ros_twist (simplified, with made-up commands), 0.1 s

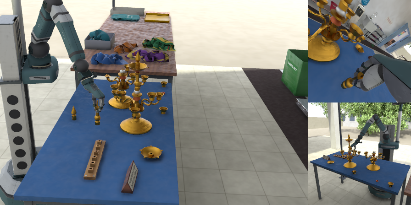R 362 -444 142, -3 -2 -100, 59 -81 0, 8, tips 14 34 124, 22 55 126, 4 57 125. Base. Camera 260 -2044 931, 22 88 -42, 97 -22 4

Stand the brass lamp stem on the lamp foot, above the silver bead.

twist: {linear: {x: 0.023, y: 0.198, z: 0.131}, angular: {x: -0.17, y: 0.19, z: 0.64}}
gripper: {position: 0.000}
thumb: {thumb_x: 0.000, thumb_y: 0.000, thumb_z: 0.000}
index: {index_x: 0.000, index_y: 0.000, index_z: 0.000}
middle: {middle_x: 0.000, middle_y: 0.000, middle_z: 0.000}
cmd_vel: {linear: {x: 0.000, y: 0.000}, angular: {z: 0.00}}
